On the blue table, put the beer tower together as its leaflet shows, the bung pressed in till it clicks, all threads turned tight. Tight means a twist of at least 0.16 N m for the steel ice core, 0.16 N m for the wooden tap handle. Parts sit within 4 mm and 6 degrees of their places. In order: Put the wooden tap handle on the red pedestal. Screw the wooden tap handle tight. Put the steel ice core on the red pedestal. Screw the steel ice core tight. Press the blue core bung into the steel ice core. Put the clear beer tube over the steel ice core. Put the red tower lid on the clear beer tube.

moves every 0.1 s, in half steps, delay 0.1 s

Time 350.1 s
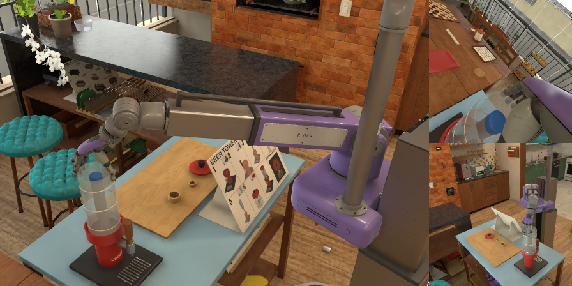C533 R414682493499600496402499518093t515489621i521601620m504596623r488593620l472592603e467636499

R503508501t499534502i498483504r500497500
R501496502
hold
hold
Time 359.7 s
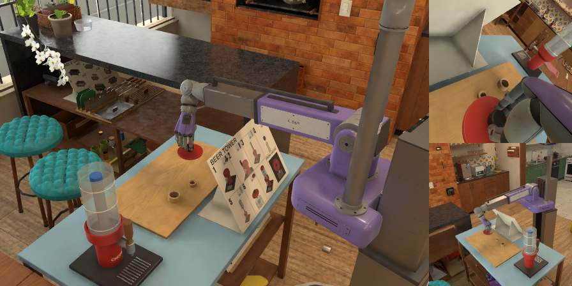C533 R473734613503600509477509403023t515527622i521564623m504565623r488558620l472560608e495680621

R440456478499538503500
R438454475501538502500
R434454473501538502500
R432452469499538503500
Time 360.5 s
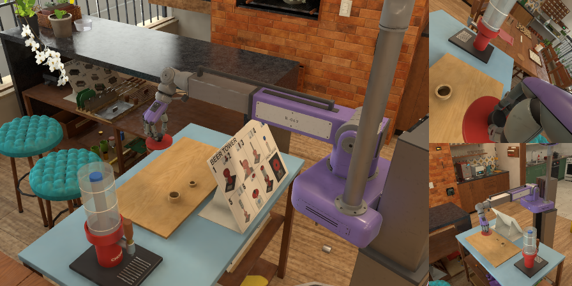C533 R443714601507600506428509431023t515527622i521564623m504565623r488558620l472560608e480663608

R425444443499534503500
R427444439499532503500
R431444434501530502500
R437444428501526502500
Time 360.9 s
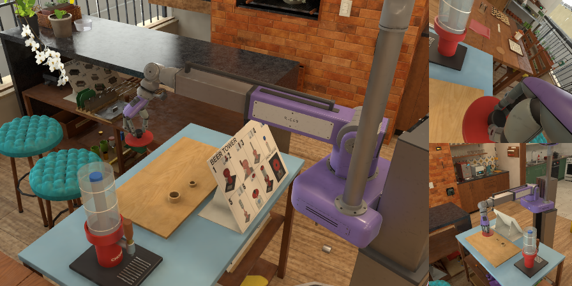C533 R426703588508600504413509452023t515527622i521564623m504565623r488558620l472560608e469653594

R444442424501524502500
R451444420499522503500
R458444416499518503500
R464444412500514500500
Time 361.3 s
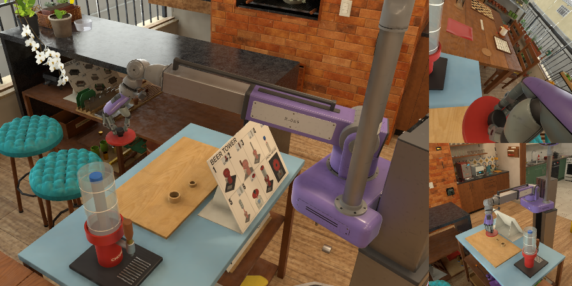C533 R414691571508600503406509468023t515527622i521564623m504565623r488558620l472560608e460643577

R472444409500512500500
R480446407501510502500
R488444404501508502500
R495444404
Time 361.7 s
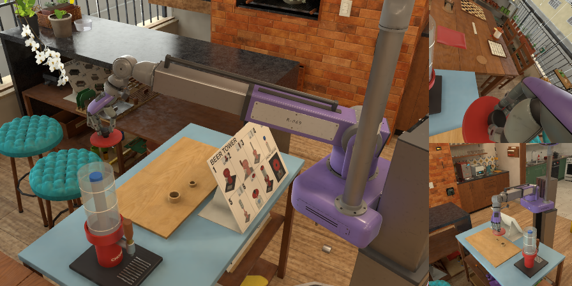C533 R408680551509600503403509477023t515527622i521564623m504565623r488558620l472560608e454633558

R503444402
R510446402
R516446403498496501500
R518448404498494501500
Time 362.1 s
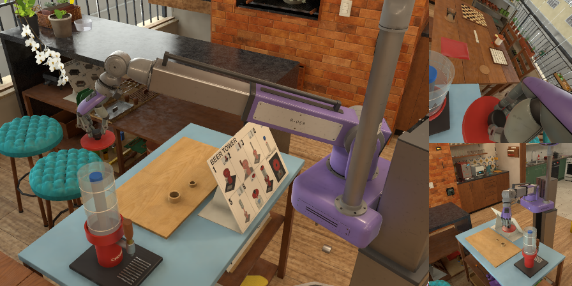C533 R408668529508600503403509477023t515527622i521564623m504565623r488558620l472560608e454623539

R521448405498492501500
R524450405499488498500
R525450403499484498500
R523454404500482500500
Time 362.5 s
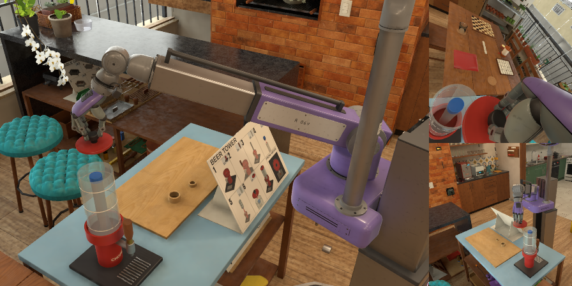C533 R412658508508600503405509470023t515527622i521564623m504565623r488558620l472560608e458614522

R518466418498484501500
R512484439497486499500
R506518468499486498500
R503548489500486500500
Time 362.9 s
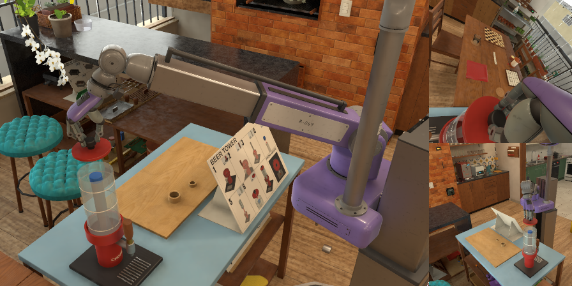C533 R415653492508600504409509459023t515527622i521564623m504565623r488558620l472560608e459608509

R502556499498486501500
R504548502498488501500
R504528502500492500500
hold
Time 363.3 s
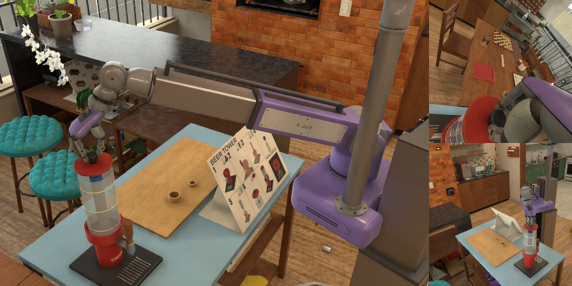C533 R415664491507600504413509451023t515527622i521564623m504565623r488558620l472560608e458618509

Rt502522493m501491497
hold
R501498502
R500500504498500501500
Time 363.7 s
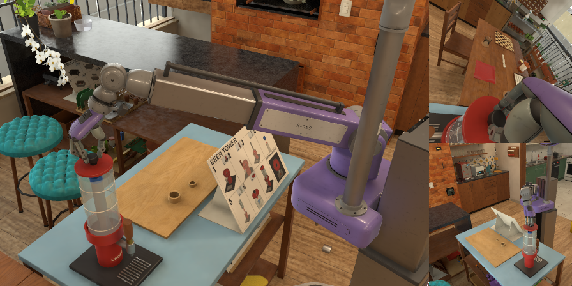C533 R415664491508600505414509450023t515527622i521564623m504564623r488558620l472560608e458619509

R501504506
R501506506498500501500
R500506504498502501500
R502506503498502501500
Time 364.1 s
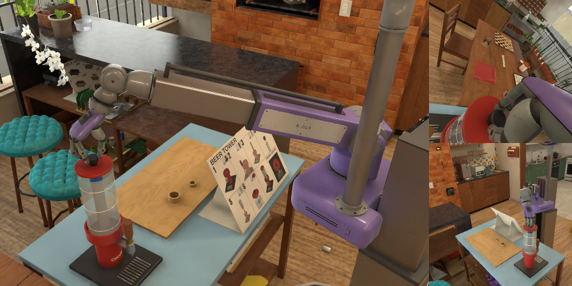C533 R415666492507600503414508450023t515527622i521564623m504564623r488558620l472560608e458620511

R502506503
R503506501
R503506501
R503506501
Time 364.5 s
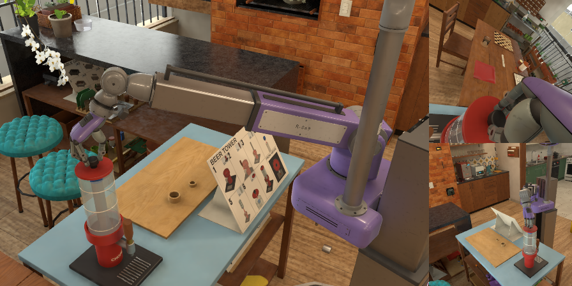C533 R415668492507600503413507450023t515527622i521564623m504564623r488558620l472560608e458622511

R503504501
R503504501
R503506501
R503506501
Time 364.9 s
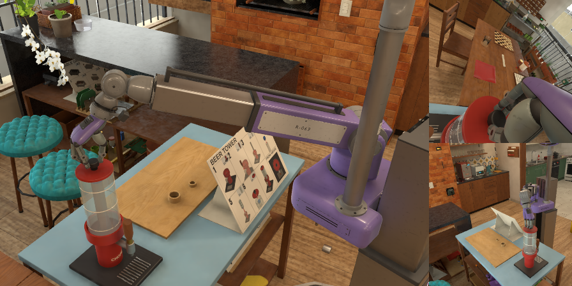C533 R415670492507600503413507450023t515527622i521564623m504564623r488558620l472560608e458624511

R503506501
R503506501
R503498501
hold
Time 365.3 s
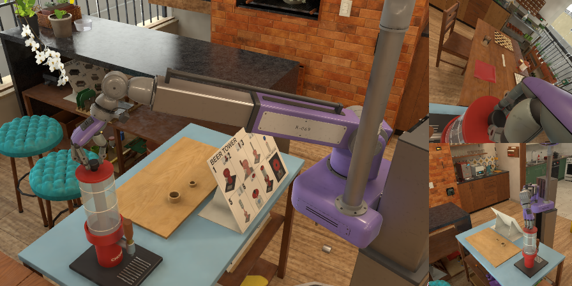C533 R415670492507600503413507450023t515527622i521564623m504564623r488558620l472560608e458625511

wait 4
Rt502518494i499490498m500493497
R501498502t501507498i500496499m500498499
Rt500499500i500501500m500501500
Rr500501500l500501500
Ri500501500m500501500r500502500l500502500
Rt500499500i500501500m500501500
Rt500498500i500503500m500503500r500503500l500503500
Rt500495500i500508500m500507500r500508500l500508500
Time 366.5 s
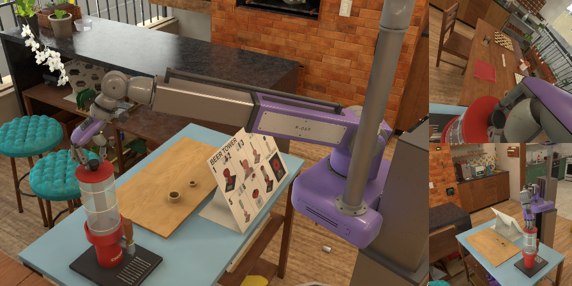C533 R415670492507600503413507450027t515524622i521566623m504566623r488560620l472562608e458624511

Rt500493500i500511500m500509500r500514500l499514500
Rt500492500i500511500m500511500l499515499
Rt500493500i500509499m500509500r500514500l501511499
Rt500496500i500505499r500510500l501508498
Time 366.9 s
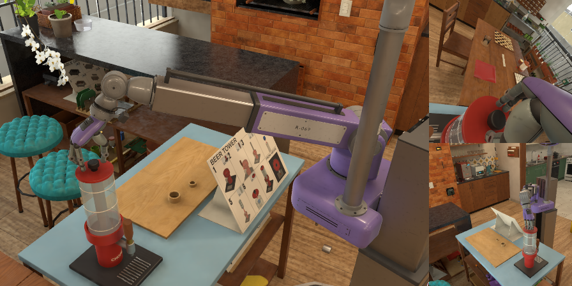C533 R415670493507600503413507450046t515517622i521578624m504577623r488573620l471577607e458624511

hold
hold
hold
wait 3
R503494501
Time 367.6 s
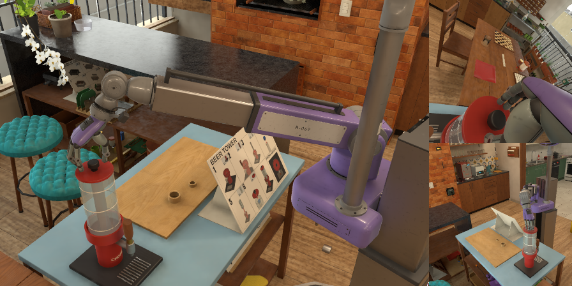C533 R415670493507600503413507450052t515514622i521581623m504581623r488582620l472583606e458624511

R503480501
R506462501
R516446511499506503500t500497500i500503500m500504500r500503500l500503499
R533438522499514503500t500493500i500507500m500507500r500507500l500506498
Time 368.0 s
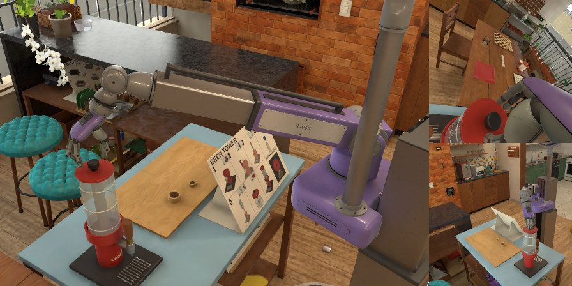C533 R415665493507600503413507451052t515514622i521581623m504581623r488582620l472583606e458621511

R553446533498516504500t500490500i500510500m500510500r500510500l500508497
R568458542499518506500t500489500i500511499m500511500r500511500l500508497
R575472545499518506500l500506497
R572482540499516506500
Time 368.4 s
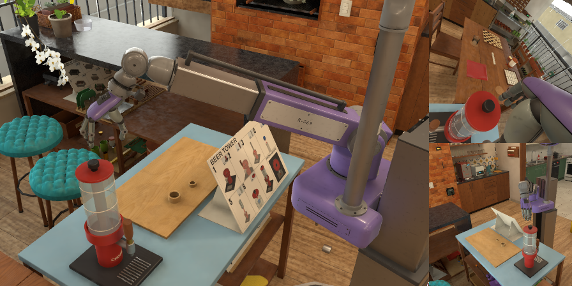C533 R427655500503600501407503463075t515503622i521593622m504593623r488593620l472592603e471613515

R559488534499512503500
R541494524499510503500l500499501
R522498512
R509498504
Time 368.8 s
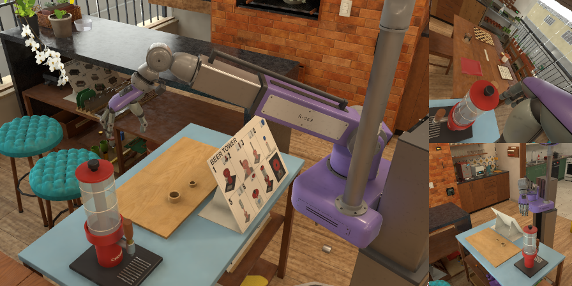C533 R438653507499600499404499471080t515500622i521595622m504595623r488595620l472594602e486612520

Rl500501499
hold
hold
hold
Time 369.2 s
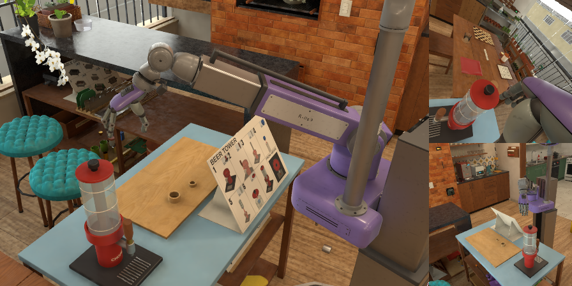C533 R438653507500600500404500471080t515500622i521595622m504595623r488595620l472594602e487612520

hold
hold
hold
hold
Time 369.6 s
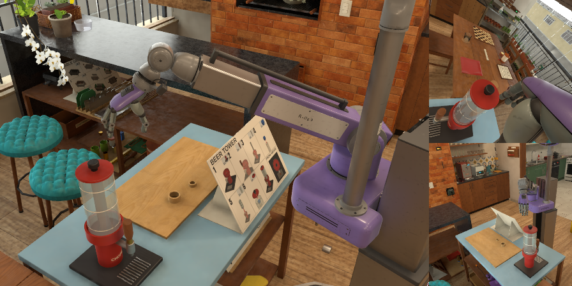C533 R438653507500600500404500471080t515500622i521595622m504595623r488595620l472595602e487612520

hold
hold
hold
hold
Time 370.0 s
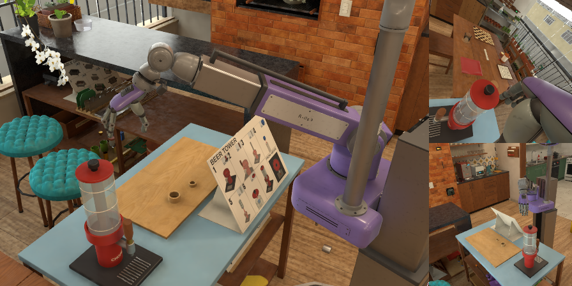C533 R438653507500600500404500471080t515500622i521595622m504595623r488595620l472595602e487612520

done
